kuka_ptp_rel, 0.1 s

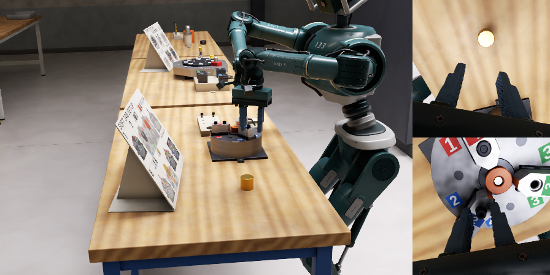R joints 108 10 -111 103 -76 69 102, 379 15 122, 0 0 -100, -26 -97 0, 24. L joints 115 67 -109 115 100 -91 106, 400 308 197, 1 1 -100, 87 -50 0, 42. Torso joints 371. Base. Camera 671 1836 692, -8 -94 -32, -100 9 -2

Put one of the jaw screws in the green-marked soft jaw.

R: PTP_REL {A1 2.34, A2 1.22, A3 0.55, A4 1.05, A5 2.10, A6 0.73, A7 -0.80}
R: GRIP(31.9)
L: PTP_REL {A1 0.00, A2 0.07, A3 -0.01, A4 0.18, A5 -0.07, A6 0.04, A7 0.11}
